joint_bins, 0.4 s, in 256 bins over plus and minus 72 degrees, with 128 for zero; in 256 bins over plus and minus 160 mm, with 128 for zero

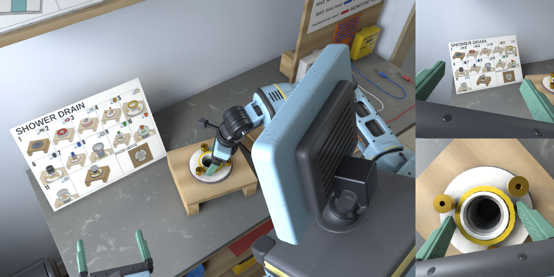R joints 131 26 -103 99 -92 64 36, 558 -47 949, 28 23 -93, 62 -78 0, 90. L joints 35 47 47 143 -102 71 -7, 414 373 1180, 93 -36 -7, -36 -88 -29, 110. Torso joints 389. Base. Camera 18 448 1910, 49 -43 -76, -67 -74 -1

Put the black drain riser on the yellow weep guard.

130 128 129 128 130 130 127 212 128 128 128 128 128 128 128 255 128 128 128 128
